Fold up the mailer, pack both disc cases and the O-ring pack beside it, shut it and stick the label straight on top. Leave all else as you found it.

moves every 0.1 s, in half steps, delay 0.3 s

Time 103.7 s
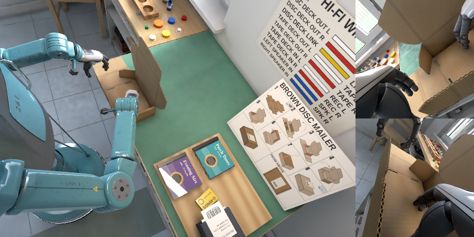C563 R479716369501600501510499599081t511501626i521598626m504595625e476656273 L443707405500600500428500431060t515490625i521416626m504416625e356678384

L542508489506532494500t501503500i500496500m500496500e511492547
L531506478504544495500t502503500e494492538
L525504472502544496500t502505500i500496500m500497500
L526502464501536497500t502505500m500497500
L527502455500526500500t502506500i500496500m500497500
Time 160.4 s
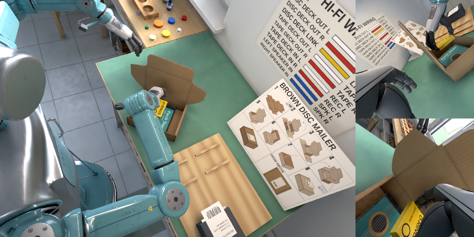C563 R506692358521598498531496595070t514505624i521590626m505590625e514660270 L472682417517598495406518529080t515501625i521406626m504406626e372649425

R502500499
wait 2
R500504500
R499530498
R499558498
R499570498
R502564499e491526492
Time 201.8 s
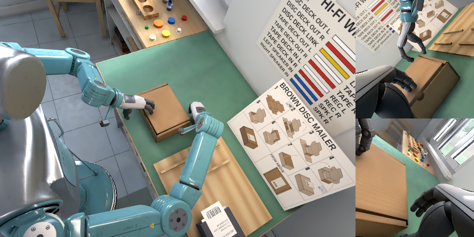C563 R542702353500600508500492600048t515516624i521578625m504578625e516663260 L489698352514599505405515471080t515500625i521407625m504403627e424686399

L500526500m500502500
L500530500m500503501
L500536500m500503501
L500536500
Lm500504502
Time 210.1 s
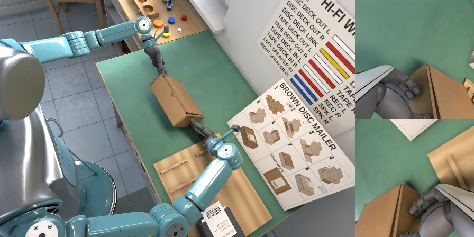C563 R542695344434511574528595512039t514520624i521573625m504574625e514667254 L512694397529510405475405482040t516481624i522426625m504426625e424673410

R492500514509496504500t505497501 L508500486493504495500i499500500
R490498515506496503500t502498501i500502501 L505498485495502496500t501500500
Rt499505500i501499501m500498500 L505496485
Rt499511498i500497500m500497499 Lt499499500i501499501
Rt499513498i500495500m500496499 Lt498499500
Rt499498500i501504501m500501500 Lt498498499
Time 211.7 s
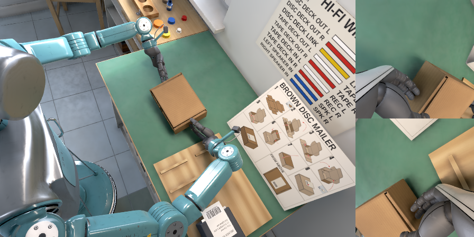C563 R542695345433508574527595514042t515520624i521581626m504574625e514668255 L512695397529507405473405485038t515480624i521428625m504426625e424674409

R486488512502498499500i501492500 L505492485502502499500i501497501
R485486511499498503500i501493500 L502490483500502504500
R480484509496496509500i501494500 L495488480494502510500i501496501
R473484506495496519500i501495500 L489486476488502516500
R466486501491496528500 L482486473483504523500i500499501
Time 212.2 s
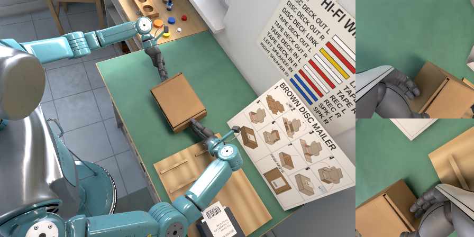C563 R542695344434509575528595513040t515520624i521576626m504574625e514668254 L512694397530509405474405483038t515480624i521428625m504426625e424673409

R461490497488496532500i501499500 L479488471479504528500i500501501
R460494495485496534500i500501500 L478492469478504529500i500503500
R461494497486498536500i500503501 L478496469478502531500i501506500
R464494498487498533500i500505501 L479494471479502528500i501507500
R467496498489496529500i501506501 L482494473482504524500i501508500
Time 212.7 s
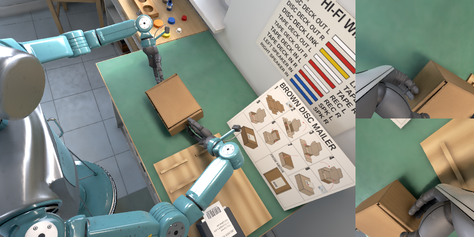C563 R538693342433505574511599503036t515520624i522569625m504574625e515667254 L508692394529505404492401492042t515480624i521421626m504426625e425672410

R469496502493496525500i501507501 L486496476483504519500i501508499
R475496505497498518500 L493494479486502512500i501508499
Ri501504501
L503496485
Ri500499501
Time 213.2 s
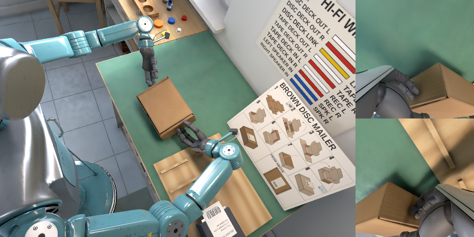C563 R531693338433498574483598488039t515520624i521574625m504574625e514667255 L501692390528498404519402507039t515480624i521427625m504426625e425673409

Ri500496501 Li501497501
Ri500494500 L505496488i501495501
R491492512i501492500 Li501493501
Ri501491499 Li500493502
Ri501491499 Li500493502
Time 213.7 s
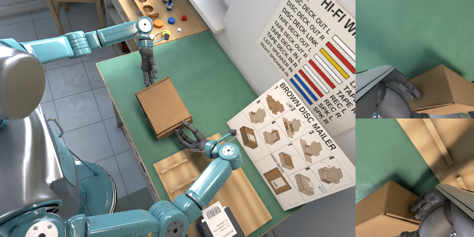C563 R530693338432498574482597486042t515520624i521581626m504574625e514667256 L501692390528497404520403509036t515480624i521433624m504426625e425673409

Ri501491499 Li500494502
Ri501494500
Li501500500
Ri501502501 Li501504500
Ri501505502 Li501506499
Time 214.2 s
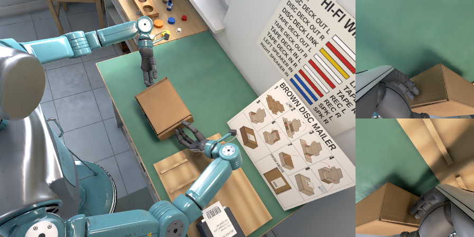C563 R530692338432498574482597486038t515520624i521571625m504574625e514667255 L501692390528497404521403509041t515480624i521423626m504426625e425673409

R491496512504498500500i501507502 L506496487i501508499
R490504510509498492500i500509502e499504491 L510500490502502487500i501509499
R490512510515498482500i500509502 L513508490508502477500i501509500
R490518510518498476500i500509502 L516514491511502471500i501508500
R491522512521498472500i501506501 L519518493512502468500
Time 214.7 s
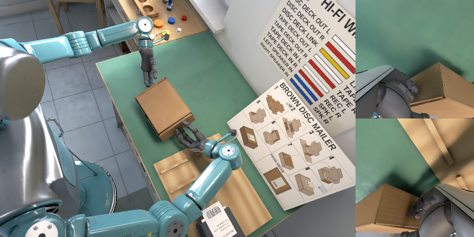C563 R530692338432497574483598487036t515520624i521567625m504574625e514667254 L501693390528498404520402508042t515480624i521422625m504426625e425673409

R488524511520498475500 L519520493512502468500
R490522510518498476500i501499500 L516518491511502471500i501499501
R490516510517498481500i501495500 L511514491508500477500i501496501
R493514508513498486500i502497500 L508510491504502484500i501494502
R499506498509498492500 L500504500502502492500i501492502
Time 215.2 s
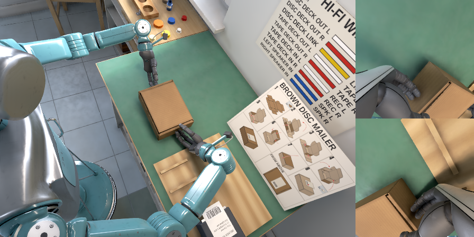C563 R530699338432503573503600498042t515520624i521581626m504574625e513671248 L504697391527503404499400496036t515480624i521433624m504426625e422675409

R505496485509498495500 L492496509502502492500i501493502
R508488482513496479500 L487488514512502477500i500496500
R508486482519496457500i499500500 L485486513526502462500i500499500e444510519
R501494486519496445500 L484494505537502456500i499501499
R497504488517498442500 L485506497541504455500
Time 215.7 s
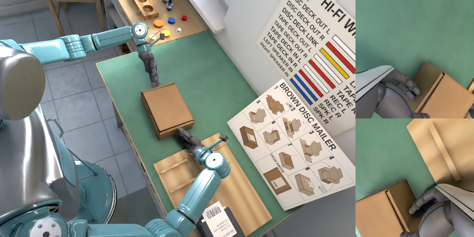C563 R530701337432505573515599507039t515520624i522574626m504574625e511674243 L504699393528505404486401491039t515480624i522426626m504426625e419678409

R497510490515498443500 L484514496542504457500
R496512493515496443500 L483516494542502457500
R494514494514496441500e481506455 L483520491542502457500
R493516495513496442500 L484522488541504458500
R492520493514496444500 L484524488541504458500
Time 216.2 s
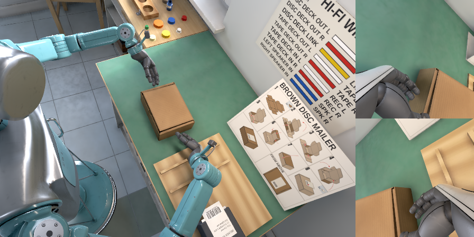C563 R531702333437525574558579522039t515520624i521574626m504574625e508677230 L500700394531526408452421462039t515480624i521426625m504426625e403682412

R492524493514496444500 L486524487541502455500
R491522496514496441500 L486526487541502455500
R491520496515498445500 L486524487540502461500
R494514497508498465500 L491516492524502477500
L498506497508502491500
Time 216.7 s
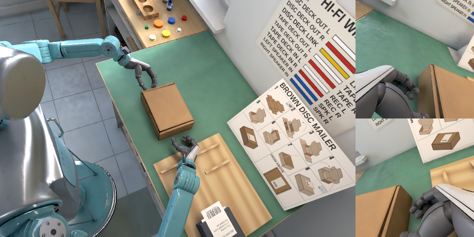C563 R530707331453545576588535533039t515520624i521574626m504574625e501680220 L496707392543545422427466441039t515480624i521426625m504426625e386687408

hold
hold
hold
hold
hold
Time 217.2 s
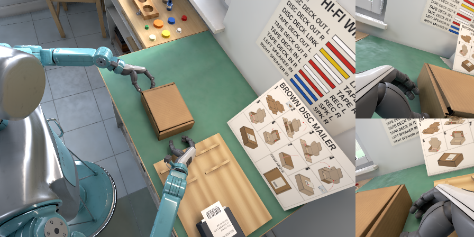C563 R529710331465551578593509536039t515520624i521574626m504574625e496684217 L495710390550551430422492438039t515480624i521426625m504426625e379690404

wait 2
R479496512500510500500 L515496503500510500500
R463492519500520500500 L529492506500520500500
R472492519502518499500 L524492502500516500500
R489496513 L510496494
R494500510 L506500490
R494500510 L506500490
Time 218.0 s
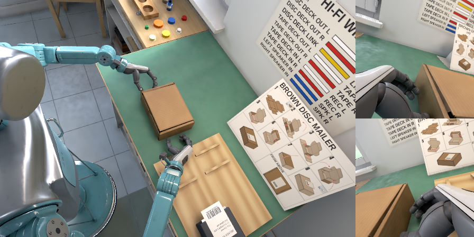C563 R524709333472551581596509528039t515520624i521574626m504574625e490692220 L498709391544551426417492445039t515480624i521426625m504426625e385688407

R497494511 L506496490
R502486511 L508488493t503500500
R507472512t504499501 L514472496t505500500
R512456514t506498501 L519456501
R523448517 L528448505t507502501
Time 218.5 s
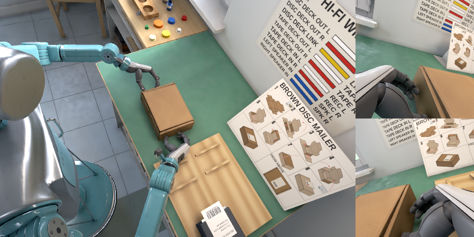C563 R524708335473551582596509526038t511521624i521574626m504574625e490692221 L499708390543551426416491446039t511480624i521426625m504426625e386688408

R530444520t507497501 L537446509t508502501
R536446523t508497501 L544446512t509503501
R541450527t508497501 L546450513t509503501
R546456529t509496501 L552456514t510503501
R547462530501500502500t509496501e537472536 L556462516
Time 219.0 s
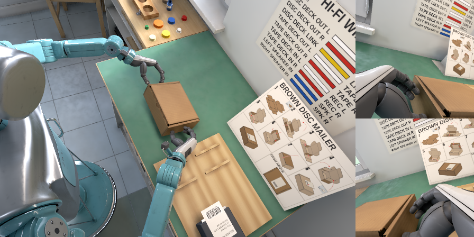C563 R531696338473551582596508526037t512521624i521574626m504574625e497687225 L506696393543552426416492446038t512479624i521426625m504426625e395685411

R550468531t509496501 L557468515t510504501
R547474530t509496501 L556476514
R542480529t509496501 L553482511t510504501
R537486527 L546488508
R530490524t509496501 L539492503
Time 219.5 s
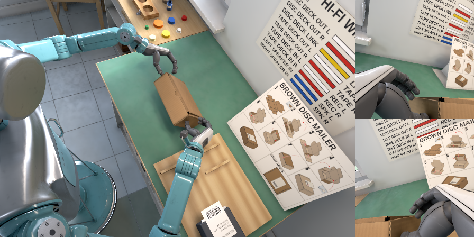C563 R544687343473551581596509527038t514521624i521574626m504574625e506680234 L519686399543551426416492446038t514479624i521426625m504426625e410680411

R518492520 L530494499
R506494515t510497501 L518496494t510504501
hold
Rt510497500
hold
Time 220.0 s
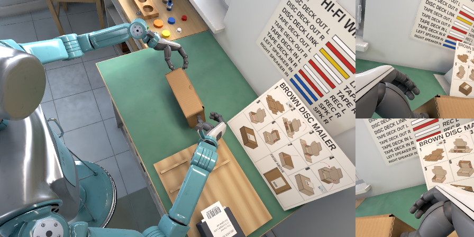C563 R553684347473551581596509527039t514520625i521574626m504574625e509677239 L528684403543551426416492446038t515479624i521426625m504426625e418677410

Rt510497500
Rt510497500
hold
hold
Rt510496501
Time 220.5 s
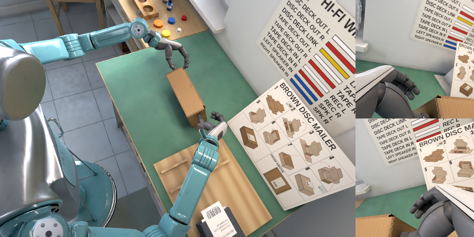C563 R553684347473551581596509527039t515520624i521574626m504574625e509677240 L528684404543551426416492446039t515480625i521426625m504426625e419677410

hold
hold
hold
hold
Rt509496501
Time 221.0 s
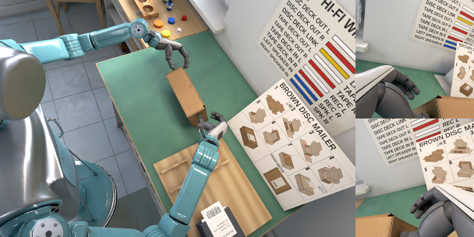C563 R553684347473551581596509527038t515521624i521574626m504574625e509677240 L528684404543552426416492446039t515480625i521426625m504426625e419677410

hold
Rt509495501
Lt510503500
hold
R495500515500498500500 L500500488497496499500
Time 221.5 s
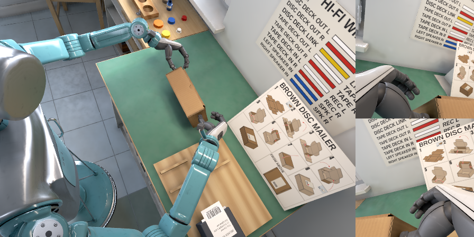C563 R553684347473551581596509527039t515520624i521574626m504574625e509677240 L528684404543552426416492446039t515480625i521426625m504426625e419677410

R499502522500492500500 L490502490497490499500
R498502524503488501500t509497500 L483504491497486499500
R490502519503492501500 L484506488498488501500
R482504508 L485506481
R467504498501498502500 L475506473
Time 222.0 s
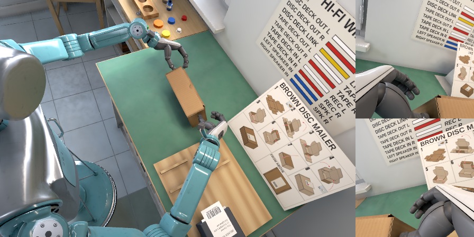C563 R554685349470552580595509530040t515519625i521574626m504574625e510676241 L526684404546551427418492443039t515480624i521426625m504426625e415679410

R454506492t509497500 L464508465499498498500
R443510485 L455512461
R438518480 L449520460t508504501e441514502
R435526480t509497501 L447528456t508504501
R436534481e471524461 L448534458
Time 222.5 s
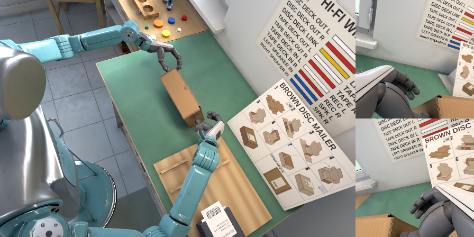C563 R548686346467552579594509534039t515520624i521574626m504574625e508679236 L519686401548551429421492440039t516480624i521426625m504426625e405682411

R439540482e468526465 L451542459
R443544485t508497501e466528469 L455546461t507504501
R446550487e463528475 L458550464
R453552490t508496501e463528480 L465552467t507505501
R462548494e467526487 L472550472
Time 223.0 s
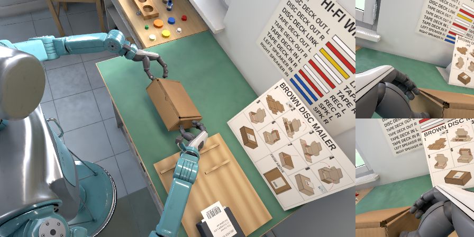C563 R534694338467552579594509534038t516521624i521574626m504574625e500684225 L505694393548551429421492440039t516480624i521426625m504426625e389685411

R469544499t508495501e473522493 L482546476
R478536501e478518499 L488538479
R486526499e485512497 L490528487
R496512493e493502492 L491514501
R504496484500502500500e500492484 L490494510502504499500
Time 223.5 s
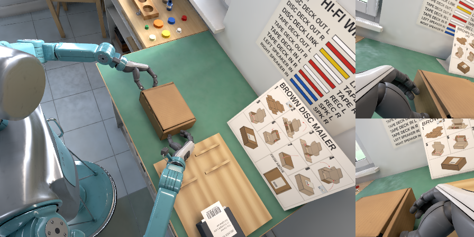C563 R526706334467552579594509534038t515521624i521574626m504574625e494688220 L497706389548551429420492440039t515480625i521426625m504426625e381686408

R516472475500504496500t504497500e506482478 L490468515511516496500t503503500
R526456462496508489500t497501500 L492452514520532491500t496496499i500501500
R534454446489514476500t493503500 L496454505528544489500t494490499i500504500m500502500
R540458433484518468500 L499458498533550486500t494498499i500500501m500499500
R544462428483520462500t496502499 L500462493535552485500t497494499i500504500m500502500
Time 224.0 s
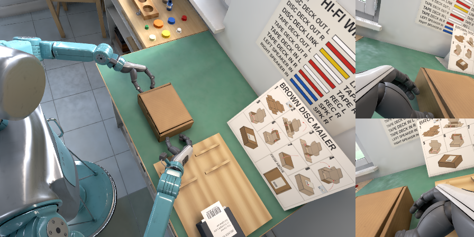C563 R527705330469552580594507532043t523516625i521574626m504574625e494685214 L493705390543554428415497447043t522484625i521426625m504426625e380681413

R543462427482522460500m500501500 L502464487535552485500t498501500i500499500m500500501
R541464428482522460500 L504468484533552486500m500501500
R541464428482522460500e485478462 L507474475533552486500i500499500
R539468427480522461500 L513480467536552486500
R531472425479522459500t499500500 L518484460536552486500
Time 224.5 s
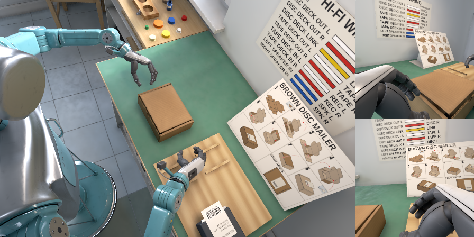C563 R539695311502568573597480516039t516520624i521574626m504574625e490681204 L492695389519572433402518492034t515477624i521429625m504427625e391677416

R517482421481524458500 L519488452533554486500
R502490418481524458500t499499500i500501500 L519492450533552486500t500499500m500501500
R492496417481524458500t500499500 L520492447533552486500
R486500420481524458500e434502466 L520492447535552485500
R479504424481522458500e429508474 L518492448536552486500
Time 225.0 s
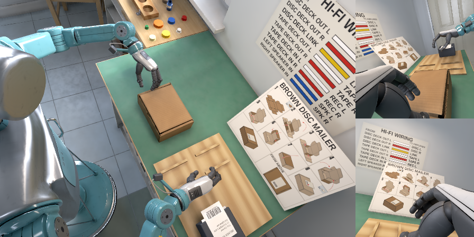C563 R548688291543571556584447504040t515520624i521574626m504575625e481677193 L496691380501589454414524545036t515478624i521428625m504428625e410675415

R472508431480522456500e424518484 L520494447534552487500i500501500
R465514439480524456500e419528496 L522496441533550486500
R462518446480524456500e421530504 L524502438527542487500
R458522448480524456500e429526509 L527512438518526492500
R465518460483518466500e448518507 L525516451508512498500
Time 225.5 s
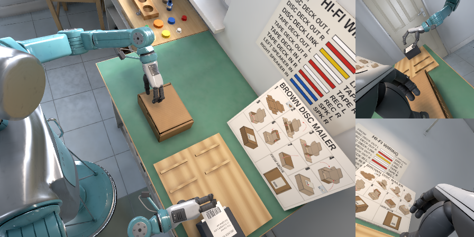C563 R544688270577555532558419501041t515519624i521575626m504575625e462680187 L501690367498599485449512585034t515478624i521429625m504429625e429669409

R480508481492510482500e475510505 L513508474502504499500
hold
hold
hold
L499514498
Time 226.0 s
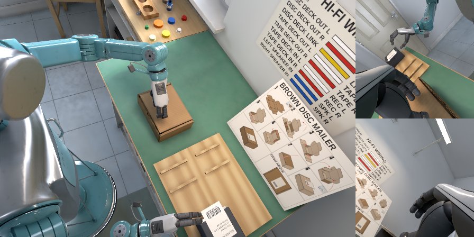C563 R537691259593535513534406505041t515519624i521575626m504575625e451684188 L506692356501600497465503594034t515477624i521429625m504429625e438668403

L498526497
L499526498
L502520499
L502518499
L500518500
